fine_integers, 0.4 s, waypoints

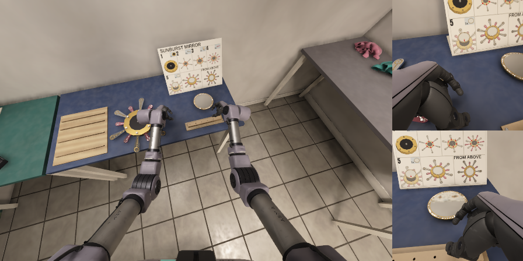R 672 -113 63, 0 56 -83, 99 -10 -8, 20, tips 15 23 125, 23 71 126, 5 43 74, -11 40 66, -27 38 60. L 652 165 54, 4 -52 -85, -93 -33 16, 20, tips 15 -21 124, 22 -68 126, 5 -44 74, -11 -40 66, -27 -38 60. Base. Head 0 66. Camera 220 0 786, 41 0 -91, 0 -100 0
67177,-11278,6289,-19793,-17429,-5343,1962,1523,2280,12458,2265,7134,12595,500,4349,7378,-1133,4026,6563,-2709,3786,5972,65225,16531,5407,22196,-14895,4651,2014,1544,-2071,12434,2236,-6819,12563,500,-4350,7418,-1128,-3990,6631,-2706,-3772,5967,0,0,0,9,11501

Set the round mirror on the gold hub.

68795,-9569,5628,-19822,-16801,-5697,1739,1523,2380,12458,2265,6934,12595,500,4389,7348,-1159,4090,6491,-2709,3686,5972,68864,9775,5530,19901,-16787,5784,1706,1524,-2390,12406,2304,-6869,12508,500,-4350,7518,-1128,-3990,6546,-2713,-3702,5942,14,19,1,5,11501
